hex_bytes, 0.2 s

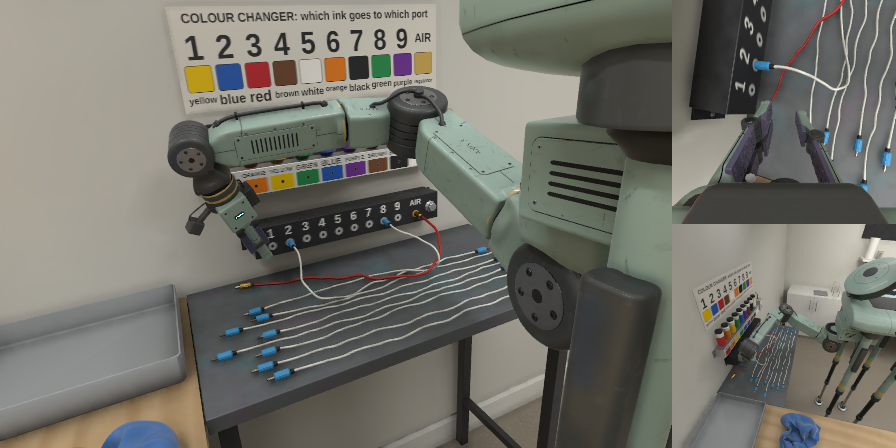R -174 290 723, 23 87 43, 52 26 -81, 30. Base. Camera 416, -3 33 94, 100 8 0

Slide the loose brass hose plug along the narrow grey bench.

68970085379F8E6998C06800800800
